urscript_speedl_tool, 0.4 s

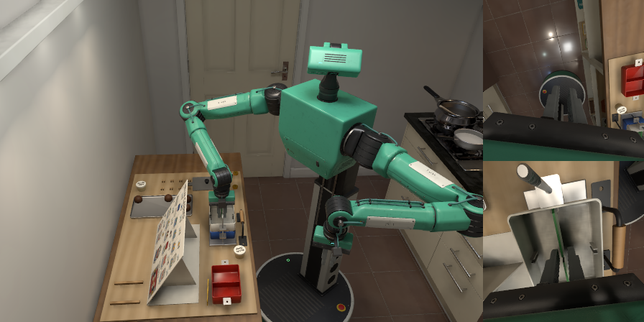R -62 1209 1307, 0 100 0, 100 0 8, 14. L 291 966 838, 0 100 1, -95 0 31, 14. Base. Camera 1308, 1 57 82, 100 -2 0

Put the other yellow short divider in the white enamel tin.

speedl(in_tool([0.007, -0.011, -0.093, 0.00, 0.00, 0.00]), a=5) # right
rq_move(222) # right
speedl(in_tool([0.006, 0.084, 0.043, 0.00, 0.00, -0.01]), a=5) # left
rq_move(233) # left
set_base([0.000, 0.000, 0.000])
